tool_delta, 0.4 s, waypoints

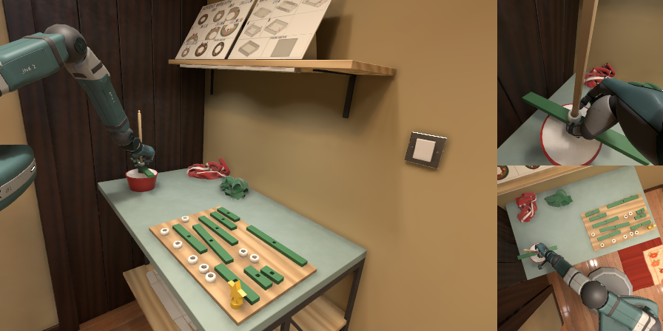R -453 400 1172, -36 83 42, 74 -2 67, 20, tips 15 22 124, 15 71 126, 7 44 71. Base. Camera 520, 2 30 95, 100 -8 0

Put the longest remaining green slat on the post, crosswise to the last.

R492501480499500503502t500498500i500501500m500500502
